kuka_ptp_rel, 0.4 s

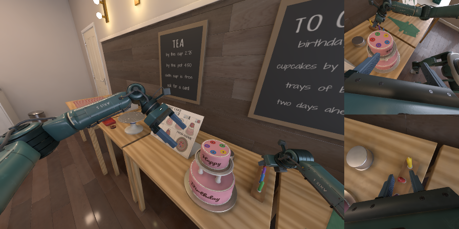R joints 48 37 -33 60 -133 59 2, 673 -395 77, 59 3 -80, 5 -100 0, 40. L joints 89 42 -72 91 -52 73 -50, 471 61 345, -12 -76 -64, -99 16 0, 110. Torso joints 393. Base. Camera 120 17 576, 90 17 -40, 19 -98 0

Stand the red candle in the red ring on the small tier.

R: PTP_REL {A1 0.30, A2 -0.39, A3 -0.14, A4 -0.82, A5 0.03, A6 -0.27, A7 -0.39}
R: GRIP(0.2)
L: PTP_REL {A1 -0.01, A2 -0.02, A3 0.00, A4 -0.05, A5 0.00, A6 0.02, A7 -0.02}
